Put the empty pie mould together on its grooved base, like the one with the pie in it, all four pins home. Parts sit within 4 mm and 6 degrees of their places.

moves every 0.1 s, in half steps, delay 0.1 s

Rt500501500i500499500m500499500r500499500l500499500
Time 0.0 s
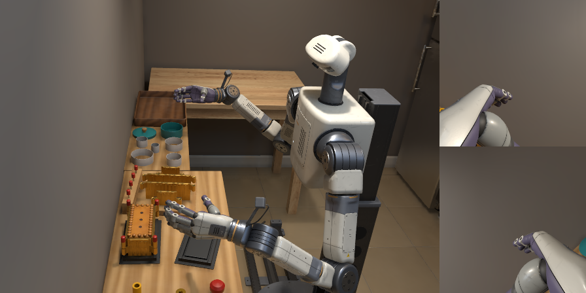C528 R479672678460494409409490541096t515488623i521606624m504606625r487607622l472604602e588723693 L490673496440497580578519560096t515512623i521394624m504394625r487393622l472396602e599731494

Rt500512501i500488501m500488500r500488500l500491505
R500498500t500511501i500487501l500492504
Rt500514501i500487501m500488500r500489500
Rt500513500i500488500m500488500r500489500l501490504
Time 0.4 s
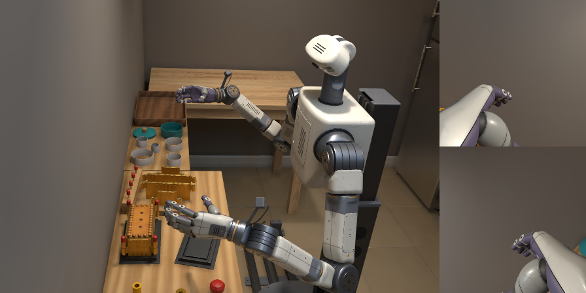C528 R479671678460494409409490541081t515498624i521594625m504596625r487596622l472596607e588723693 L490673496440497580578519560096t515512623i521394624m504394625r487393622l472396602e599731494

R500498500t500513500i500489500m500488500r500488500l500487502
Rt500512500i500490500m500488500r500488500l500487501
Rt500511500i500489500m500488500r500488500l500490500
Rt500510500i500488500m500488500r500488500l500490499
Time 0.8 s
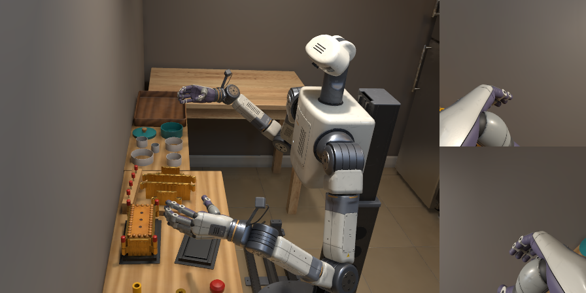C528 R479671678460494409409490541053t515513624i521580626m504581625r488582622l473580609e588723693 L490673496440497580578519560096t515512623i521394624m504394625r487393622l472396602e599731494

Rt500509500i500492500m500489500r500489500l500496500
Rt500504500i500494500m500495500r500495500l500496500
Rt500503500m500496500r500496500l500497500
R500498500t500500499m500499500 L500498500
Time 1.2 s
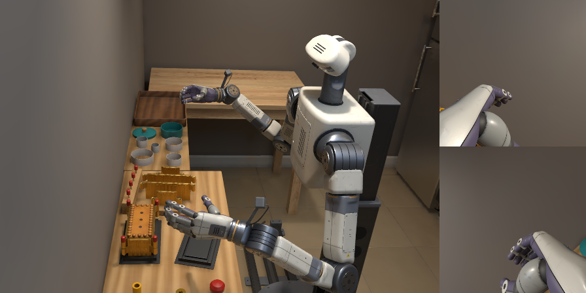C528 R479671678460494409409490541032t515522625i521570626m504570625r488571622l473574609e588723693 L490673496440497580578519560096t515512623i521394624m504394625r487393622l472396602e599731494

R500492500t500507498i500495498m500497499e500490500 L500490500e500490500
R500480500t500502500i500499500m500499500e500480500 L500480500e500480500
R500468500t500506499i500497499m500498499e500468498 L500468500e500466500
R500458500t501510498i500495499m500497499e500460500 L500460500e500460500
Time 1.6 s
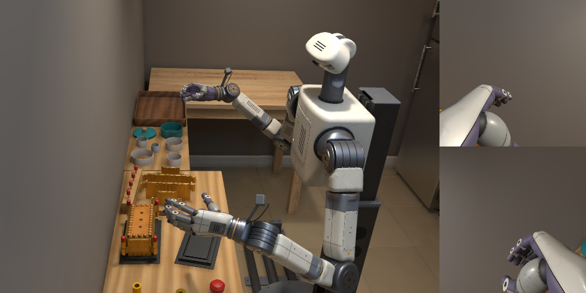C528 R479669679460494409409490541026t515526624i521567625m504568625r488569622l473571609e587721693 L490670496440497580578519560096t515512623i521394624m504394625r487393622l472396602e599729494

R500448500t500499501i500502500m500501500e499452504 L500448500e498454498
R500444500e499448506 L500442500e495450495
R500446500e499450504 L500444500e497450495
R500450500e500452500 L500450500e500452498
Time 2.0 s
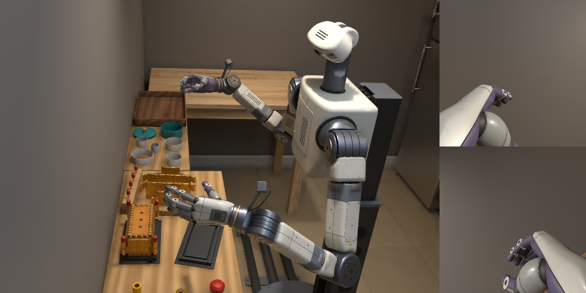C528 R479658679460494409409490541026t515527624i521568625m504568625r488569622l473571609e587712694 L490660496440497580578519560096t515512623i521394624m504394625r487393622l472396602e599721493

R500454500e500454498 L500454500e502454500
R500454500e500454498 L500456500e502454502
R500454500e500454500 L500454500e500454502
R500452500e500454502 L500452500e500454500
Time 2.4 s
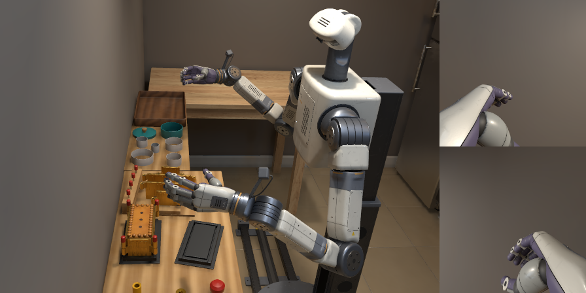C528 R479649679460494409409490541027t515526625i521568625m504568625r488569622l473571609e587703694 L490651496440497580578519560096t515512623i521394624m504394625r487393622l472396602e599711493

R500456500e500454500 L500454500e500454500
R500454500e500454500 L500454500e500454500
R500458500e500456498 L500458500e502456502
R500456500e500456500 L500456500e500456500
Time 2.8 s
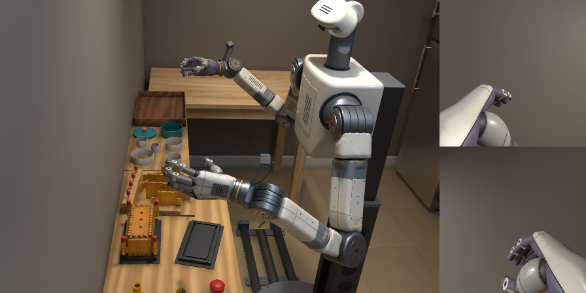C528 R479640679460494409409490541027t515526625i521568625m504568625r488569622l473571609e587693694 L490642496440497580578519560096t515512623i521394624m504394625r487393622l472396602e599702493

R500458500e500456498 L500458500e502456500
R500454500e500454500 L500454500e500454500
R500454500e500454500 L500454500e500454500
R500454500e500454500 L500454500e500454500
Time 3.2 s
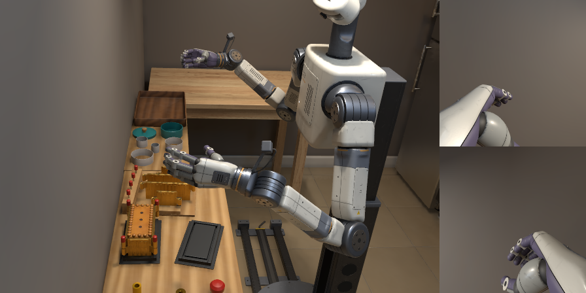C528 R479631679460494409409490541027t515526625i521568625m504568625r488569622l473571609e587685694 L490633496440497580578519560096t515512623i521394624m504394625r487393622l472396602e599693493

R500454500e500454500 L500454500e500454500
R500456500e500454498 L500456500e502454500
R500454500e500454498 L500454500e500454502
R500458500e503454496 L500458500e502454502
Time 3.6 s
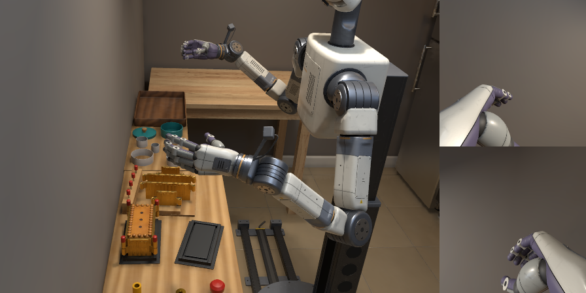C528 R479622679460494409409490541027t515526625i521568625m504568625r488569622l473571609e587676694 L490624496440497580578519560096t515512623i521394624m504394625r487393622l472396602e599684493

R500466500e504458493 L500464500e505456507
R500478500e503472495 L500478500e505470505
R500488500e501486496 L500490500e504486503
L500498500
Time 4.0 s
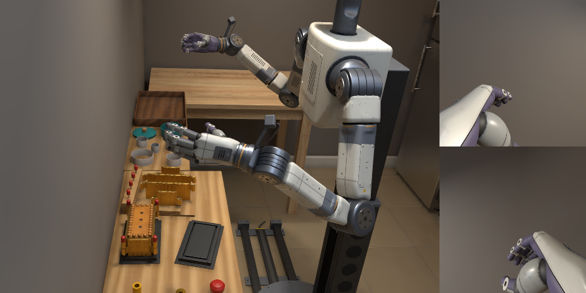C528 R479616679460494409409489541027t515526625i521568625m504568625r488569622l473571609e588668693 L490618496440497580578519560096t515512623i521394624m504394625r487393622l472396602e599676494

hold
hold
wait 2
B500504500
B500513500
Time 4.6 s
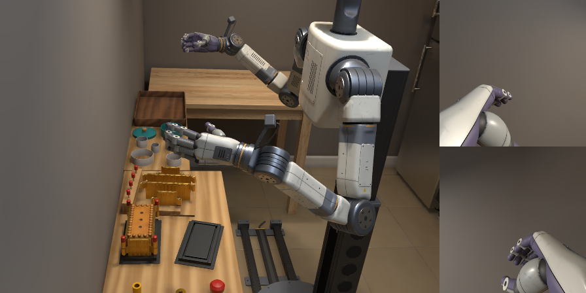C528 R479616679460494409409490541027t515526625i521568625m504568625r488569622l473571609e587667693 L490618496440497580578519560096t515512623i521394624m504394625r487393622l472396602e600676494

B500525500
B500536501
B501546501
B501554501
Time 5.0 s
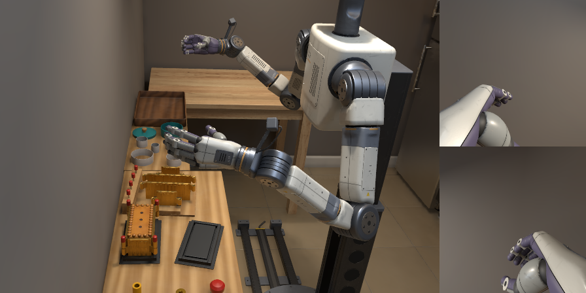C528 R480616671460494409409490540027t515526625i521568625m504568625r488569622l473571609e588667684 L491617489440497580578519560096t515512623i521394624m504394625r487393622l472396602e601676485

B500561501
R500500498 B501565501
B501569501
B501569501
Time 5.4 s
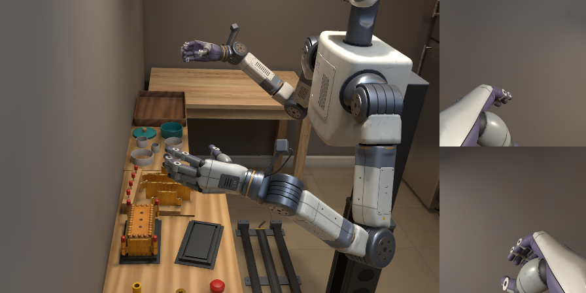C528 R482616645460494408409490540027t515526625i521568625m504568625r488569622l473571609e590667660 L493618463439497579578519560096t515512623i521394624m504394625r487393622l472396602e603676460

B501569501
B501565500
B501560500
B501553501
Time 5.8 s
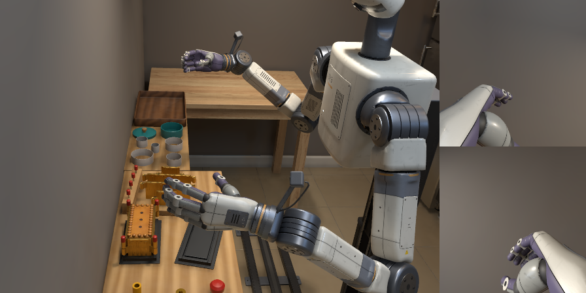C528 R485616615460494408409490540027t515526625i521568625m504568625r488569622l473571609e593667631 L496618433439496579578519560096t515512623i521394624m504394625r487393622l472396602e606676432

B500546501
B500536501
B501525500
B501514500
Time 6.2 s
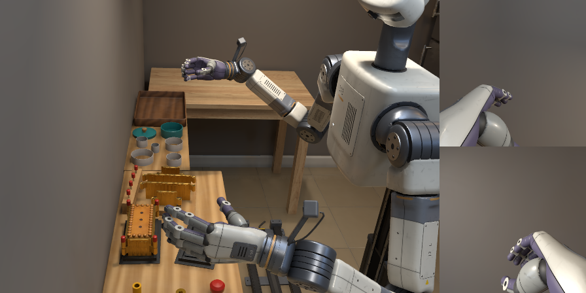C528 R486616595461494408409489540027t515526625i521568625m504568625r488569622l473571609e594667611 L498618413439496579577519561096t515512623i521394624m504394625r487393622l472396602e608676412

hold
hold
hold
hold
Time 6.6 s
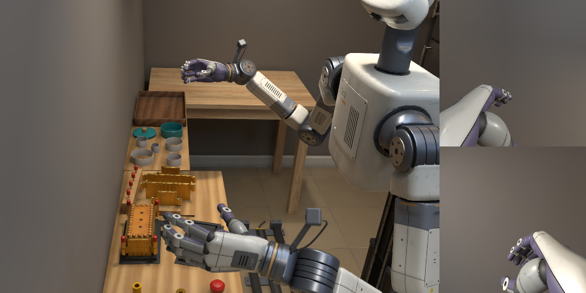C528 R486616592461494408409490540027t515526625i521568625m504568625r488569622l473571609e595667608 L498618410439497579577519560096t515512623i521394624m504394625r487393622l472396602e608676409

hold
hold
hold
hold
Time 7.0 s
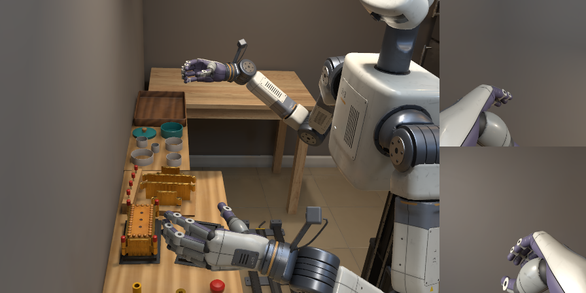C528 R486616592461494408409490540027t515526625i521568625m504568625r488569622l473571609e594667608 L498618410439496579577519561096t515512623i521394624m504394625r487393622l472396602e608676409

hold
hold
hold
hold
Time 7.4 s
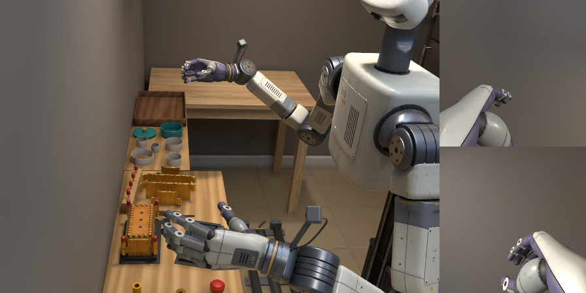C528 R486616592461494408409490540027t515526625i521568625m504568625r488569622l473571609e594667608 L498618410439497579577519560096t515512623i521394624m504394625r487393622l472396602e608676409

R498506500500502498500
R491516502501502494500e499502496
R487530503502504490500e497504493
R478542505503508486500e496508491
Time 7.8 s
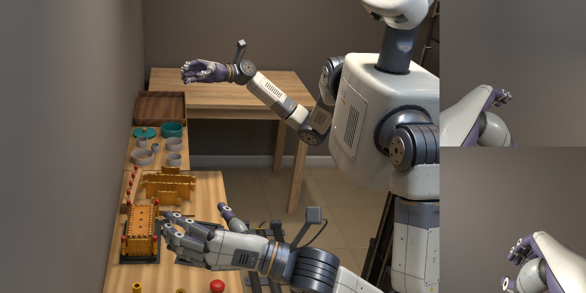C528 R486617592460495409409491541027t515526625i521568625m504568625r488569622l473571609e595667608 L498618410439497579577519560096t515512623i521394624m504394625r487393622l472396602e608676409

R474554507504512482500e498508489
R470566508505514479500e497510487
R469580510506514473500e497510485
R467592511506518471500e496512481
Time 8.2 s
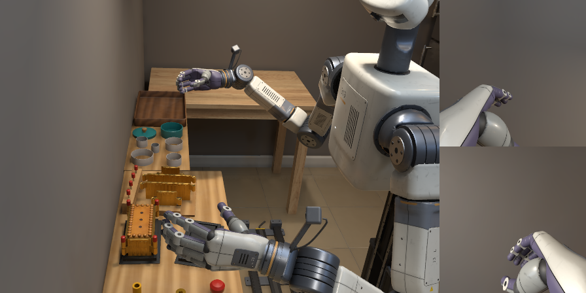C528 R481627594454502411411500546027t515526625i521568625m504568625r488569622l473571609e594669605 L498618410439497579577519561096t515512623i521394624m504394625r487393622l472396602e608676409

R466600513507520467500e495512478
R468606514510524465500e495514476
R470612516510526463500e493516476
R474616517512528464500e493516474
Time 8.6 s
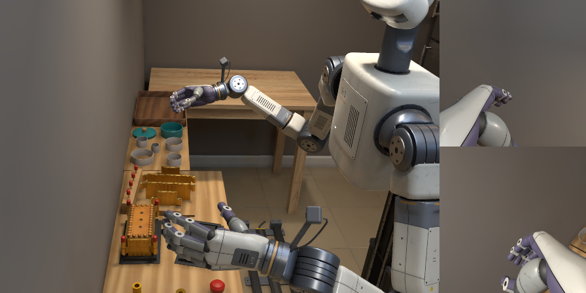C528 R475644596446515417418514556027t515526625i521568625m504568625r488569622l473571609e593672601 L498618410439497579577519560096t515512623i521394624m504394625r487393622l472396602e608676409

R479618520512528464500
R485618521516530465500
R489612520517532467500
R494606519519532469500e491516467
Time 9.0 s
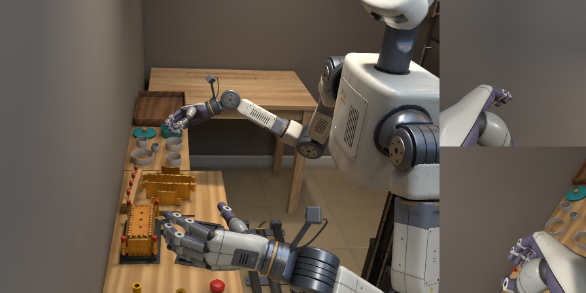C528 R469671601437537432438528573027t515526625i521568625m504568625r488569622l473571609e592674596 L498618410439497579577519561096t515512623i521394624m504394625r487393622l472396602e608676409

R498598520521532472500e492512472
R504588521522532474500e494512472
R506576518523532478500e491512467
R507564516524530483500e491512467
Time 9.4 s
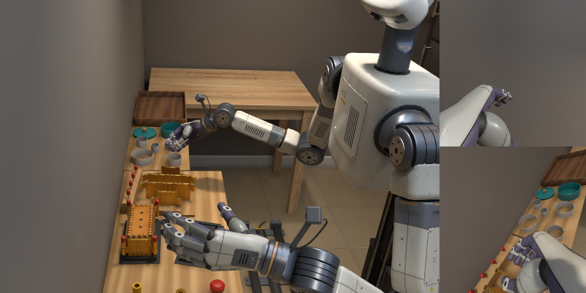C528 R469691605434558453461527588027t515526625i521568625m504568625r488569622l473571609e590677590 L498618410439497579577519561096t515512623i521394624m504394625r487393622l472396602e608676409

R505552513526528485500e490510469
R506542511525524489500e490510471
R507532508524522491500e491508474
R505524505522520495500e493506476
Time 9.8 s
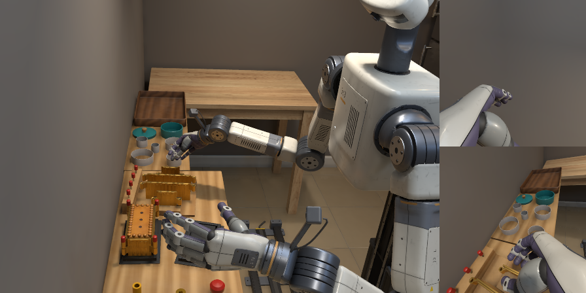C528 R470703609433570476481515597027t515526625i521568625m504568625r488569622l473571609e588679584 L498618410439497579577519561096t515512623i521394624m504394625r487393622l472396602e608676409

R503516505521518496500e493506478
R503510503519514498500e494506480
R502506498516510500500e497504485
R500502498512508501500
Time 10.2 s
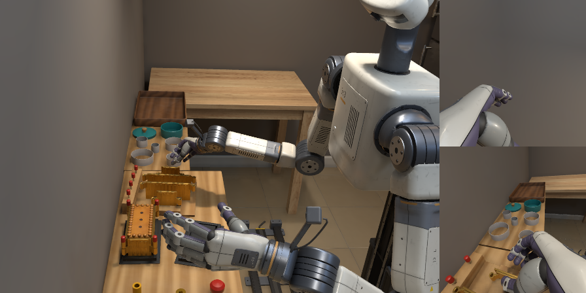C528 R471707611434574494493501600027t515526625i521568625m504568625r488569622l473571609e587681579 L498618410439497579577519561096t515512623i521394624m504394625r487393622l472396602e608676409

R500502498510506502500
R500500500506504501500
R500500500
R500500500
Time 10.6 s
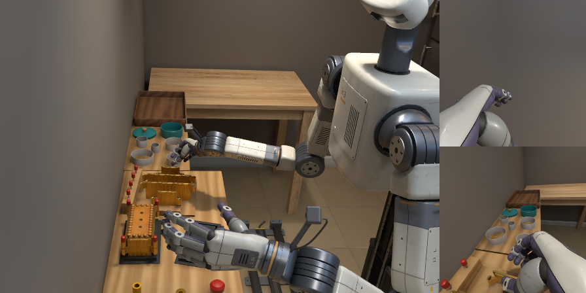C528 R471707611433574502497494600027t515526625i521568625m504568625r488569622l473571609e587681577 L498618410439497579577519561096t515512623i521394624m504394625r487393622l472396602e608676409

hold
hold
R494530501t500506500i500496500m500496500r500495500l500495500
R487556501502500498500
R485562501t500506500i500496500m500495500r500494500l500495500e487500495
